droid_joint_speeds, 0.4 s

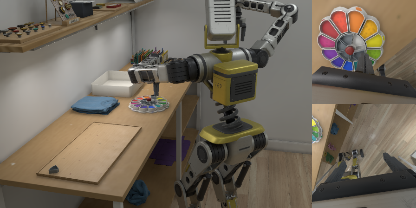R joints -7 127 31 106 -48 97 -149, 340 -317 1154, 0 0 -100, 0 -100 0, 110. L joints 75 16 -77 67 73 -92 34, 534 77 851, 0 0 -100, -27 -96 0, 1. Torso joints 374. Base. Camera -1305 1032 1588, 83 -43 -36, -47 -88 -2

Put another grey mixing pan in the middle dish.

[0.00, 0.00, 0.00, 0.00, 0.00, 0.00, 0.00, 0.00, -0.09, -0.03, -0.03, -0.08, -0.06, 0.09, -0.03, 1.00, 0.000, 0.000, 0.000, 0.000]
